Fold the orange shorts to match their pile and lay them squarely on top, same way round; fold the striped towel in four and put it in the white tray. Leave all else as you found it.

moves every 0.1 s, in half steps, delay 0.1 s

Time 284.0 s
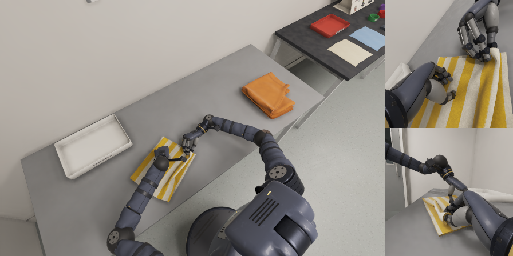C559 R494745356477559423420443480001t514538625i521554626m504554626r487551622l472554610e590719365 L464750350500600501517501401026t515474624i521433625m504433625r487433622l472431609e435701252

R495500498t501487499i500516500m500515499r500516501l500515500
R493500499i500511499r500508499l501508499 Lt500499501i499499501
R493500499t500496500i500504499m500503500r501502499
R493500499
R493500499i500499500r500501500
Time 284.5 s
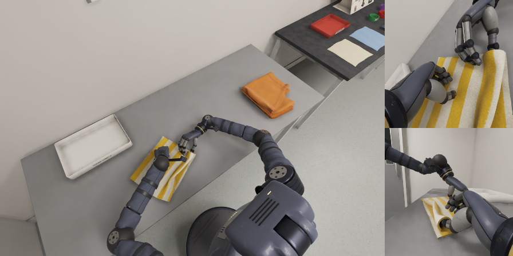C559 R492745356477559423420443480027t515526624i521568625m504568625r488567622l472570610e589719365 L464750350500600501517501401026t515473625i521433626m504433625r487433622l472431609e435701252

Li500499500m500499501
R496500500
hold
Lt500500499
hold
Li501499500
hold
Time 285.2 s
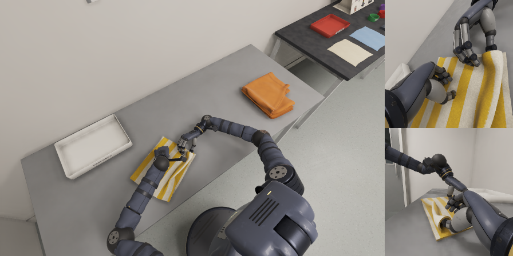C559 R491745356477559423420444480026t515526624i521567625m504567625r487568622l472570610e588719365 L464750350500600501517501401026t515474624i521433625m504433626r487433622l472431609e435701252

R496500496
R491502491 Lt501499500i500499500m501498500
R487506488
R487506488
R491506491 Lm500499500
R496506493
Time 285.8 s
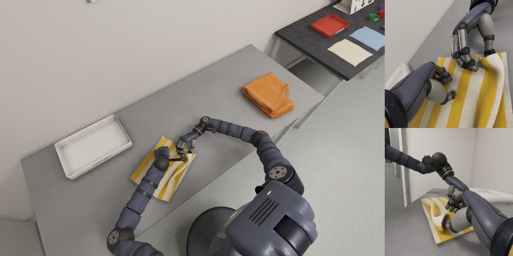C559 R489746353477559423420444480026t515526624i521567625m504567625r487568622l472570610e587721364 L464750350500600501517501401026t515474624i521432625m505432625r487433622l472431609e435701252

R504504494
R511504490 Lm499499501
R514504488
R516502487
R516502487
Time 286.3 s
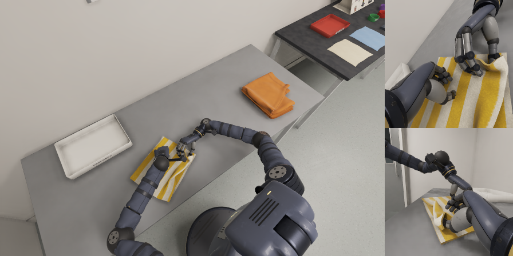C559 R491747350477559423420444480026t515526624i521567625m504567625r487568622l472570610e590721363 L464750350500600501517501401026t515473624i521432625m504432625r487433622l472431609e435701252

R515502490
R514502493
R513502495 Lt500500501
R512502496
R510502497 Li499500500
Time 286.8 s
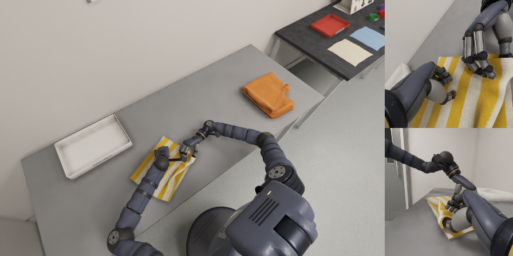C559 R495747348477559423420443480026t515527624i521567625m504567625r487568622l472570610e595721362 L464750350500600501517501401026t515473625i521433625m504432625r487433622l472431609e435701252

hold
R502500499
Lm501500500
hold
Rt500503501i500496500m500496500r500495500l500495500 Li501500500
Ri500495500m500495500 Lt500501499
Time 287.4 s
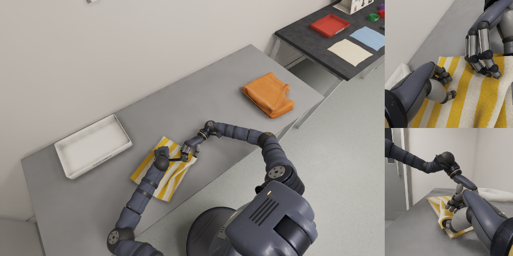C559 R496747348477559423420444480024t515527624i521566625m504567625r487566622l472569610e596721362 L464750350500600501517501401026t515473625i521433625m504433625r487433622l472431609e435701252

Rt500504500i500495500m500495500r500494500l500494499
Rt500506500i500495500m500495500r500494500l500494499
Rt500506500i500495500m500495500r500494500l500494500 Lm499500501
Rt500505500i500495500m500495500r500494500l501495500 Li500499501
Rt500506500i500495500m500495500r500494500l501495500
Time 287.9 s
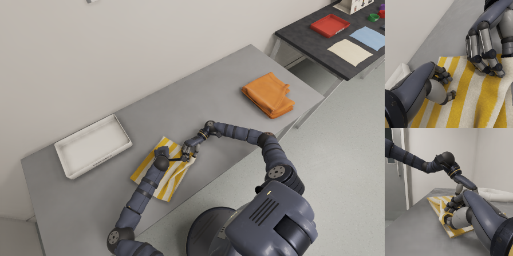C559 R496747348477559423420444480008t515535625i521558626m504558625r487557622l472559609e596721362 L464750350500600501517501401026t515474624i521433625m504433626r487433622l472431609e435701252

Rt500506500i500494500m500495500r500494500l500495500 Lm500499500
Rt500506500i500494500m500495500r500494499l500495500 Lt501500501
Rt500507499i500494499m500494499r500494499l500495500
R500498500t500509499i500492498m500493499l500495500 Li500499500
Rt500504499m500493499l500496500
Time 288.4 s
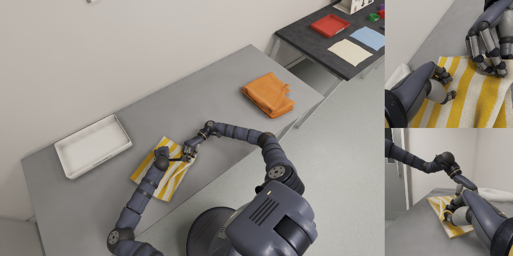C559 R496747348477559423420443480001t515537626i522554626m503553627r487549622l472552609e596721362 L464750350500600501517501401026t515474625i521433626m504433625r487433622l472431609e435701252

Rt501509497i499494498m501496498
Rt501516495i498491497m501495497
Rt502523493i498489496m501494496
R500498500t502523493
hold
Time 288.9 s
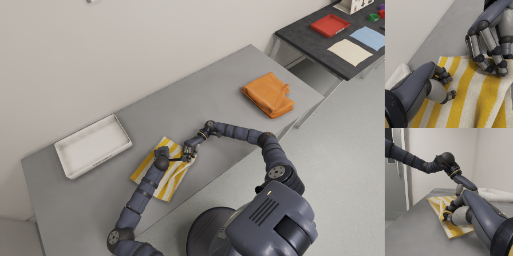C559 R496747348477559423420443480000t514538626i521552626m504553627r487549622l472550609e596721362 L464750350500600501517501401026t515474625i521433626m504433625r487433622l472431609e435701252

hold
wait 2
R503496505 Lt500501499i500498499
R505490511e504488507
R505486513
R505486513
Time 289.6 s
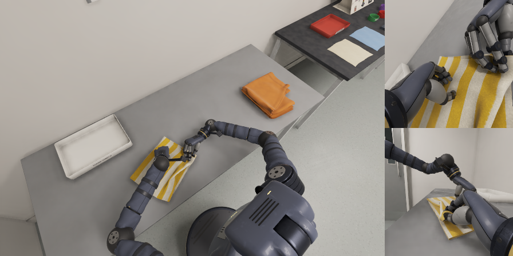C559 R497745349477559423420444480000t514538626i521552626m504554627r487549622l472549609e596719363 L464750350500600501517501401027t515474624i521432624m504433625r487433622l472431609e435701252

R501484511498500496500 L499504498i500499501
R497484508495500491500 Lt500500501
R495484507494500487500
R492484506494500487500
R490484507494500487500
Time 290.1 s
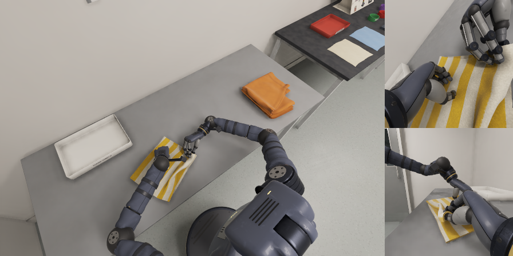C559 R496740352482558420416449482000t514538626i521552626m504554627r487548622l472549609e595717365 L464750350500600501517501401026t515473624i521432625m504432625r487433622l472431609e435701252

R490484507491500487500
R490484507491502487500 Li499500501
R492486506493502486500
R492486506493500486500
R489488505494500487500
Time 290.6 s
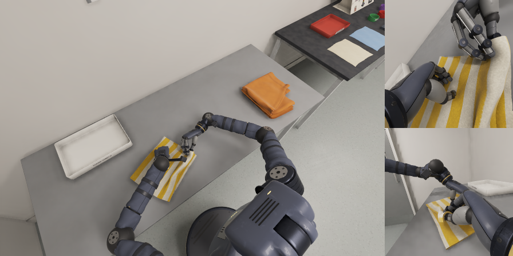C559 R494736353489553416410459486000t514538626i521552626m504554627r487548622l472549609e591714367 L465750350500600501517501401026t515473624i520433626m504432625r487433622l472431609e435701252

R489488505495500489500 Li500499500
R491490505495500489500 Lt500501500
R491492505495500491500
R493494504496500493500
R495496503497500495500 Li501499499
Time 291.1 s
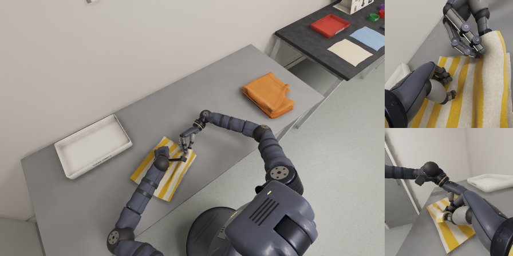C559 R492734354494550414406467488000t514538626i521552626m504554627r487548622l472549609e588713368 L464750350500600501517501401026t515474624i520433626m504432625r487433622l472431609e435701252

hold
hold
hold
R503504501 L499492498
R504508503 L499478498i500500501
R503508505 L500468500t500502501
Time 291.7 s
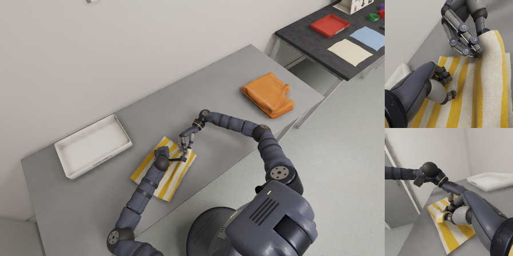C559 R492734354494549413406468488000t514538626i521552626m504554627r487548622l472549609e588713368 L464749350500600500517500401027t515474624i521432625m504432625r487433622l472431609e435700252

R502508504 L500464500t500501500
R502510504 L499468498t500499500
R501512506501500502500 L497474495m500501500
R501512506 L494476487
R500512504e496498502 L492476479
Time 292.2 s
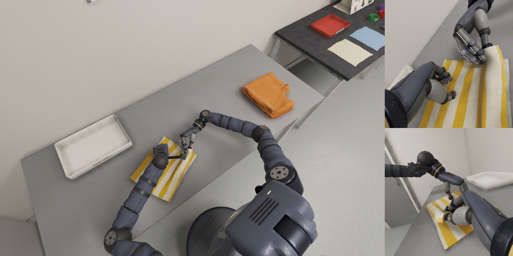C559 R492737356494550413406467488000t514538626i521552626m504554627r487548621l472549609e587714368 L464741349500600500517500401027t515474625i521432626m504433626r487433622l472431609e433697251

R498512505 L487478471
R498512505 L486478464
R498514505 L483480457
R498512505 L480484452
R496510506 L478488448e479486450
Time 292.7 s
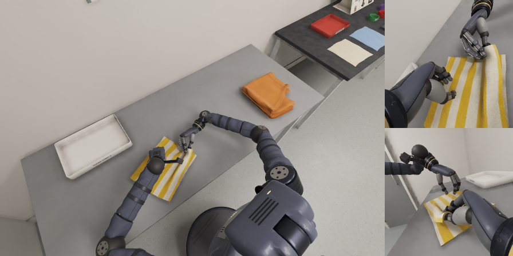C559 R492740358494550413406467488000t514538626i521552626m504554627r487548621l472549609e585715368 L460735340500600501517501401026t515474625i521432626m504433626r487433622l472431609e428695241

R496510506 L477490446
R496510504 L477492446
R496508504 L480496447
R496506504 L480498452
R496506506 L482498460
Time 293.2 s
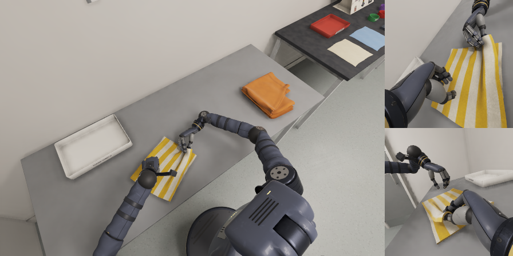C559 R491743359494550413406467488000t514538626i521552626m504554627r487548621l472549609e582715367 L454733325500600501517501401026t515474625i521432626m504433626r487433622l472431609e424693226

L490500476
L498500492
R500500500
hold
hold
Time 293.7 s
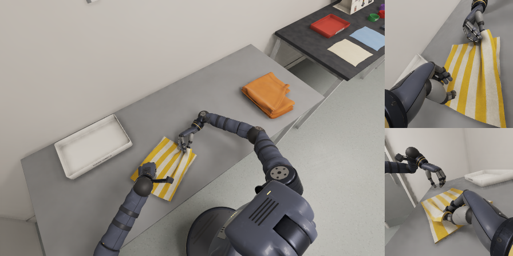C559 R490744360494550413406467488000t514538626i521552626m504554627r487548621l472549609e581715367 L452733321500600500517500401026t515474625i521432626m504433626r487433622l472431609e424692223

R501494497
R504488496
R508484494
R510486493
R512488492
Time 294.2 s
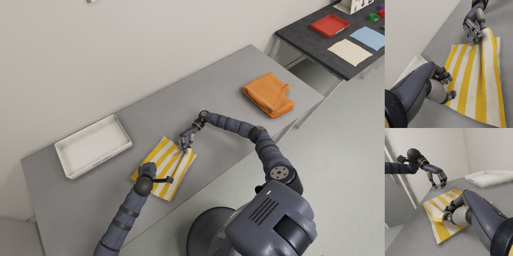C559 R492741358494550414406467488000t514538626i521552626m504554627r487548621l472549609e584715368 L452733321500600500517500401026t515474625i521432626m504433626r487433622l472431609e424692223

R513492491
R518496491
R521500489
R519502493
R514504497
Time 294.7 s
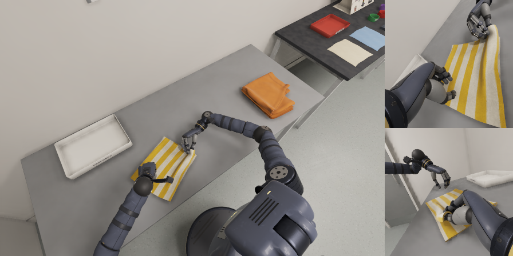C559 R496740356494550414406467488000t514538626i521552626m504554627r487548621l472549609e590714367 L452733321500600500517500401026t515474625i521432626m504433626r487433622l472431609e424692223

R506508499
R501514502
R497516504499500498500
R495516503
R496510502
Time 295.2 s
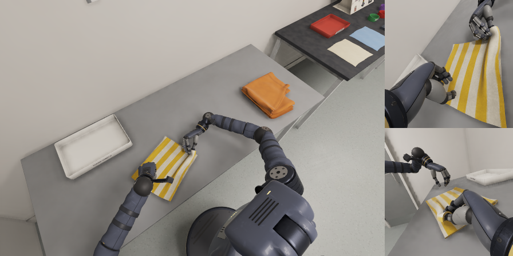C559 R496743356494549413406468488000t514538626i521552626m504554627r487548621l472549609e589716367 L452733321500600500517500401026t515474625i521432626m504433626r487433622l472431609e424692223

hold
hold
R498500501t503521493
R496498500t502511496i500498499m500500498r499507501l498507501
R495498498t501492499i500515502m500512500r499518502l497517502
R495498498t501480498i500522500m500522499r500526501l498526501
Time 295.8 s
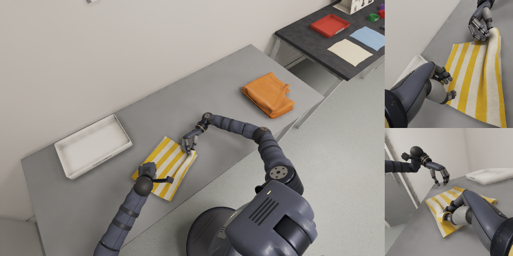C559 R495744356494550413406468488008t515535625i521557627m504561626r486560623l470561611e588716367 L452733321500600500517500401026t515474625i521432626m504433626r487433622l472431609e424692223

R493498499t501477498i500526498m500519499r501518500l501520499
R493498499t500484499i500516497m500513499r502509499
R493498499t500494500r501507499l502507499
R493498499i500502500e493494504
R493498499
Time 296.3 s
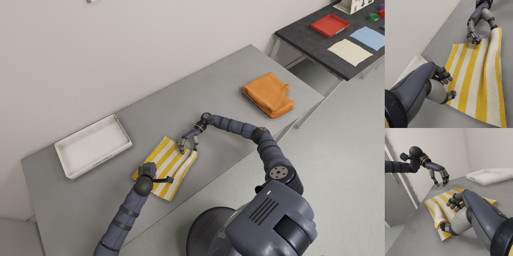C559 R494743356494549413406468488047t515516624i521578625m504578625r488577622l472580610e587716367 L452733321500600500517500401026t515474625i521432626m504433626r487433622l472431609e424692223

R493498499
R493500499
R493498499
R493498499
R493498499501500502500
